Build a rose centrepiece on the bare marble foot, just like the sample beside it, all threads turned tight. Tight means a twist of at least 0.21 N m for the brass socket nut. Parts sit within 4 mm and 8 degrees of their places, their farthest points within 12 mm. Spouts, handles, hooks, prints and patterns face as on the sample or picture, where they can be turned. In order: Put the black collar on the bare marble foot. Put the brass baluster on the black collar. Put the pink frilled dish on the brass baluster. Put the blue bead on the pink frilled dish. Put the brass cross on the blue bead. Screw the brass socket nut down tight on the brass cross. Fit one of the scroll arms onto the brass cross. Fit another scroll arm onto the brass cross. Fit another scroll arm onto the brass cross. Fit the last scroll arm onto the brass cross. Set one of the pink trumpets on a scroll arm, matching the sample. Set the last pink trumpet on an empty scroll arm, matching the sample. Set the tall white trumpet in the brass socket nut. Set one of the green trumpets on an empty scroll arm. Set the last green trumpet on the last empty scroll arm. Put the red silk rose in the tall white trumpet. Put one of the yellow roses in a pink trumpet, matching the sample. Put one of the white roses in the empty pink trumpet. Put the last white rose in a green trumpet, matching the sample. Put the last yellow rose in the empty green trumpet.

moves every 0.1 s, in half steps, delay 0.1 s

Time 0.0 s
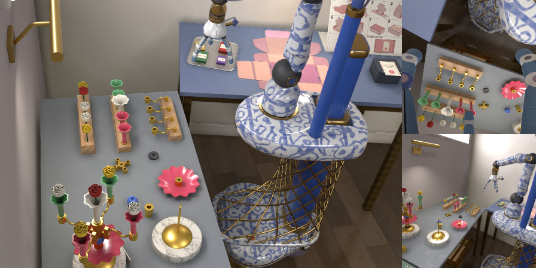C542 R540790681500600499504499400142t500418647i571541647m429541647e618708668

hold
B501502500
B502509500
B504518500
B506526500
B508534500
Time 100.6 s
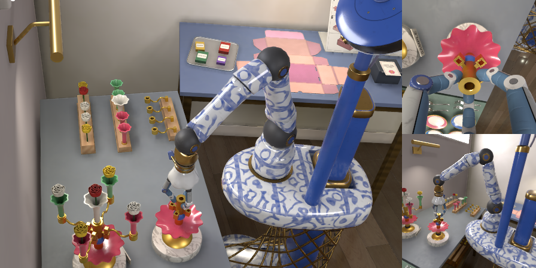C542 R516819520500600500598500479024t500481645i518510646m482510646e573712559

R500508500502580499500
R500508500502550499500
R500508500500518500500
hold
hold
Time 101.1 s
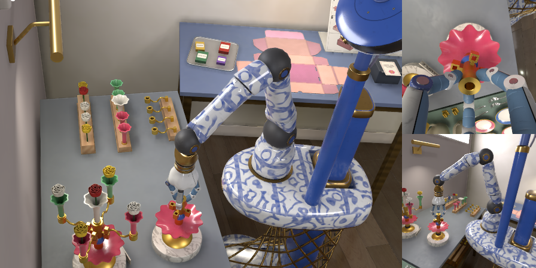C542 R516819520500600500578500437024t500481645i518510646m482510646e573712558

R500508500500512500500
R500508500500526500500
R500508500500530500500
R500508500502530499500i475490487
R500508500502530499500
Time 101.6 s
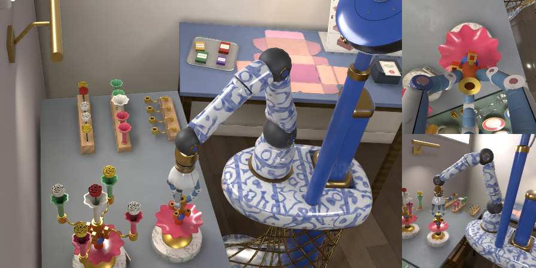C542 R516819520500600500566500425024t500481645i518510646m482510646e573712558

R500508500500530500500
R500508500500530500500
R500508500500528500500
R500508500500518500500
hold
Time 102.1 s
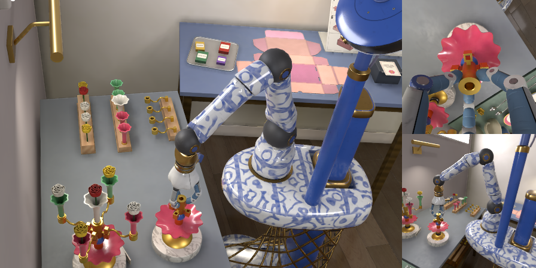C542 R516819520500600500545500410024t500481645i518510646m482510646e574712558

hold
R500508500500514500500
R500508500500526500500
R500508500499530498500
R500508500500532497500
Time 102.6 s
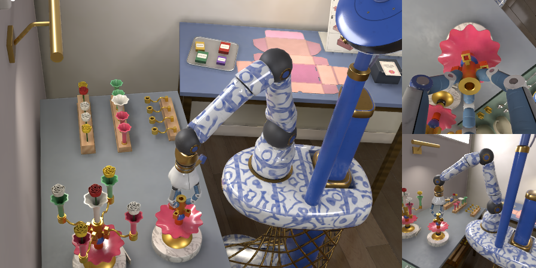C542 R516819520500600500533500405024t500481645i518510646m482510646e574712558

R500508500502532499500i474491486
R500508500500530500500
R500508500500530500500
R500508500500530500500
R500508500500520500500
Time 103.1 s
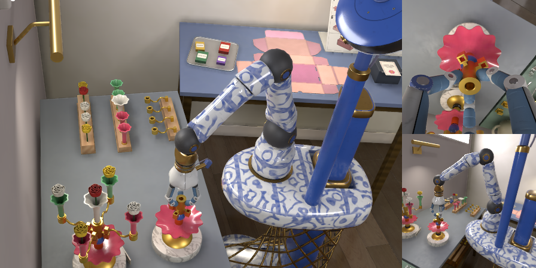C542 R516819520501600500505500400024t500481645i519510646m483511646e574712557

Rt500516492i473492486
hold
hold
R500508500502514499500
R500508500502526499500i473493486m522485486
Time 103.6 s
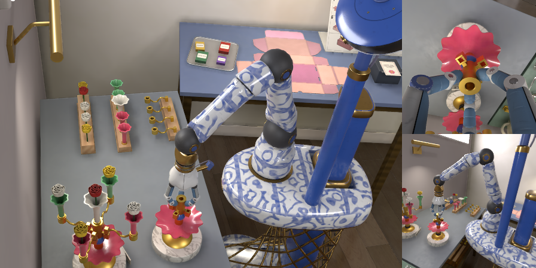C542 R516819520501600500493500400024t500481645i519510646m483511646e574712557

R502508499500530500500
R502508499500532500500
R500508500500532500500e504502489
R500508500500532500500i472494486m522484486
R502508499500532500500
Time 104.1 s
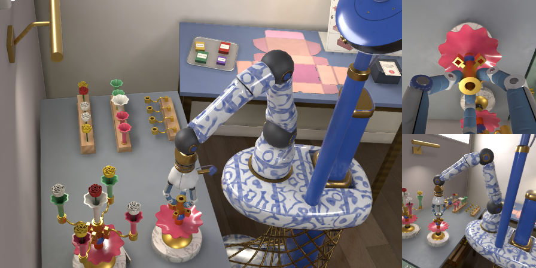C542 R516819520500600499469500405025t500481645i519510646m484512646e575713556

R502508499502530499500
R502508499502520499500m520483486
hold
Ri471495485m520482487
hold
R502508499500504500500
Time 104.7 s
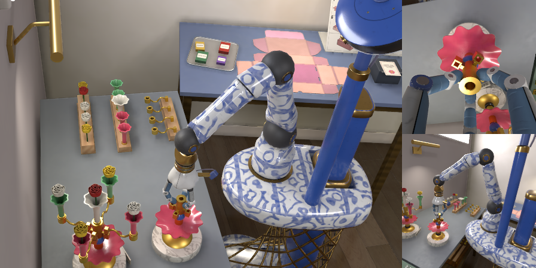C542 R516819520501600500457500410025t500481645i519510646m484512645e575713555

R502508499500514500500
R502508499500526500500m519481487
R502508499500532500500
R502508499500532500500
R502508499500532500500t501516492i470495485
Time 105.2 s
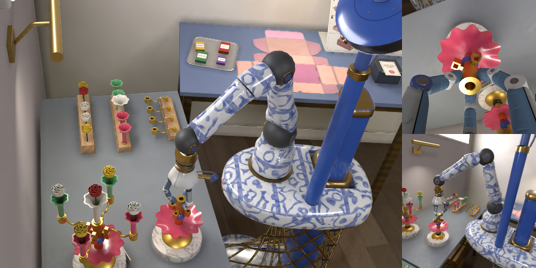C542 R516819520500600500440500420025t500481645i519510646m484512645e576713555

R502508499502532499500
R502508499502534499500t501516492i470496485m518479487
R502508499500532500500
R503508497500520500500
R502508499500510500500t501516492i469497485m516478487
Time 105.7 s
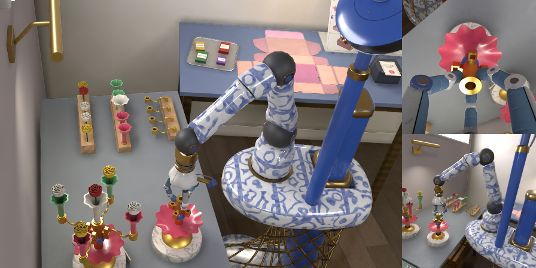C542 R517819520500600500423500437025t500481645i520510646m485514645e576713555

R502508499
Rt501516492i468498485m516476487
hold
R502502499
R502496499t501512494i475496488m515483490
Rt500504498i492499497m505493497
Rt500499500i501500500m500500499
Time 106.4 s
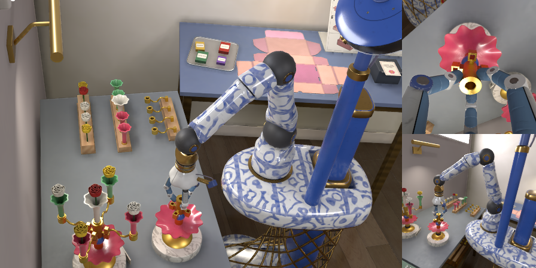C542 R517818520500600500422500437025t500481645i520510646m485514646e576713555

Rt500499500i500501500m499500500
Rt500499500i501502500m498500500
Rt500498500i501502500m498500500
Rt500497500i502502500m497500500
hold
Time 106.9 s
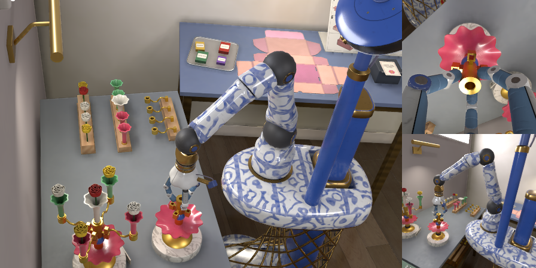C542 R517818520500600500421500438032t500477646i523511646m482516646e576712555

hold
Rt500498500i501501500m497499500
Rt500498501i500502500m497499500
Rt500497501i500502500m497499500
Rm498499500
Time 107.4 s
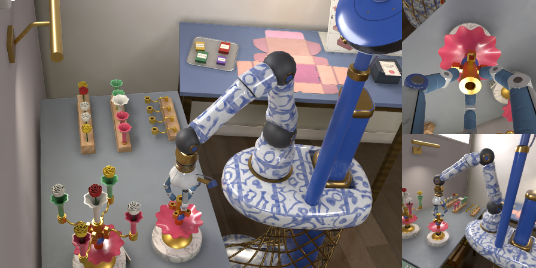C542 R517818520500600500421500438038t500473647i524513646m477514646e576712555

Rm498499500
hold
R500496500
R500484500
R500472500t500499500
R498460504
R499452511500502500500
